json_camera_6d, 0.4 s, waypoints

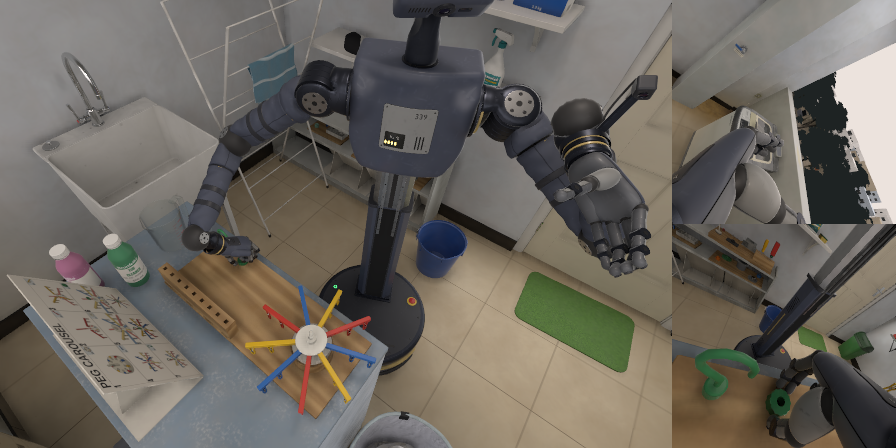R -302 114 1180, -3 64 76, 86 -37 35, 35, tips 15 22 125, 24 72 125, 6 72 125, -10 40 66, -22 39 60. L 332 4 462, -68 52 -51, -67 -72 16, 96, tips 15 12 123, 21 -106 124, 4 -106 125, -13 -107 122, -28 -104 102. Base. Camera 1003, 2 -65 -76
{"right": {"position": [-0.302, 0.114, 1.180], "rotation": [-0.509, -0.667, 0.544, 0.860, -0.375, 0.346], "gripper": 0.035, "thumb": [0.015, 0.022, 0.125], "index": [0.024, 0.072, 0.125], "middle": [0.006, 0.072, 0.125], "ring": [-0.010, 0.040, 0.066], "little": [-0.022, 0.039, 0.060]}, "left": {"position": [0.332, 0.004, 0.462], "rotation": [0.288, -0.455, -0.843, -0.672, -0.723, 0.161], "gripper": 0.096, "thumb": [0.015, 0.012, 0.123], "index": [0.021, -0.106, 0.124], "middle": [0.004, -0.106, 0.125], "ring": [-0.013, -0.107, 0.122], "little": [-0.028, -0.104, 0.102]}, "base": [0.000, 0.000, 0.000]}

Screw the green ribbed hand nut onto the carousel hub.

{"right": {"position": [-0.302, 0.112, 1.179], "rotation": [-0.508, -0.667, 0.544, 0.861, -0.374, 0.345], "gripper": 0.014, "thumb": [0.015, 0.023, 0.125], "index": [0.024, 0.070, 0.125], "middle": [0.006, 0.064, 0.125], "ring": [-0.010, 0.040, 0.066], "little": [-0.021, 0.039, 0.060]}, "left": {"position": [0.333, 0.004, 0.461], "rotation": [0.288, -0.455, -0.843, -0.672, -0.723, 0.161], "gripper": 0.096, "thumb": [0.015, 0.012, 0.123], "index": [0.021, -0.106, 0.124], "middle": [0.004, -0.106, 0.125], "ring": [-0.013, -0.107, 0.122], "little": [-0.028, -0.104, 0.102]}, "base": [0.000, 0.000, 0.000]}
